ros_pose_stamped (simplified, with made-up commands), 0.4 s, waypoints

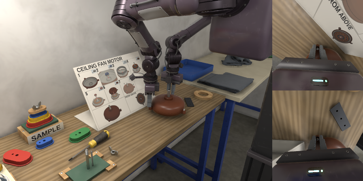R 441 -148 53, 0 0 -100, -98 -18 0, 12. L 442 30 53, 0 0 -100, 65 -76 0, 12. Base. Camera -215 796 577, 64 -65 -41, -71 -70 1
right_pose: {position: {x: 0.4410, y: -0.1483, z: 0.0533}, orientation: {x: -0.768, y: 0.640, z: 0.000, w: 0.001}}
right_gripper: {position: 0.0122}
left_pose: {position: {x: 0.4420, y: 0.0299, z: 0.0534}, orientation: {x: 0.938, y: 0.347, z: 0.001, w: 0.001}}
left_gripper: {position: 0.0122}
base: {forward: 0.0000, left: 0.0000, turn_left: 0.000}

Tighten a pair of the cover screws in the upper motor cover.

right_pose: {position: {x: 0.4456, y: -0.1459, z: 0.0535}, orientation: {x: -0.953, y: 0.302, z: -0.001, w: 0.002}}
right_gripper: {position: 0.0002}
left_pose: {position: {x: 0.4381, y: 0.0322, z: 0.0536}, orientation: {x: 0.737, y: 0.676, z: 0.000, w: 0.001}}
left_gripper: {position: 0.0002}
base: {forward: 0.0001, left: -0.0001, turn_left: 0.000}
